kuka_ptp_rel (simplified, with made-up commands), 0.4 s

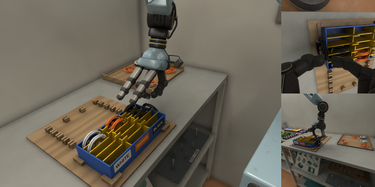R joints -38 42 -58 126 62 61 -153, 553 8 971, -6 31 -95, -1 95 31, 13, tips 0 -20 158, 30 124 157, 0 17 160, -30 121 160. Torso joints 550. Base. Camera 136 476 1339, 62 -62 -49, -73 -68 -5

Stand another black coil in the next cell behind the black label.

PTP_REL {A1 -1.37, A2 -1.28, A3 0.09, A4 0.97, A5 -0.17, A6 -3.17, A7 -3.59}
GRIP(13.5)
SET_ring({ring_x 0.0, ring_y 0.8, ring_z -1.1})
